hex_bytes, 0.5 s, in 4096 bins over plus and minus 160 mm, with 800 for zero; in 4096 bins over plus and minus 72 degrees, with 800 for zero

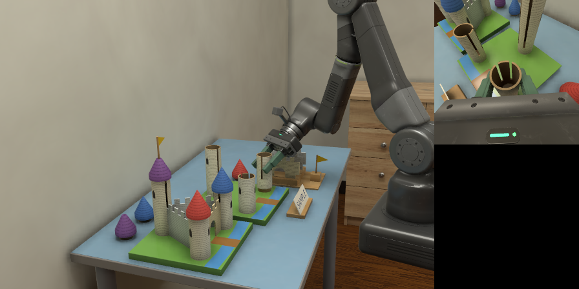R 114 470 1292, -69 60 -40, -50 0 87, 44. Base. Camera 566, -1 30 96, 100 3 0

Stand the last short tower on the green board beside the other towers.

7927FE8538008008009D5800800800
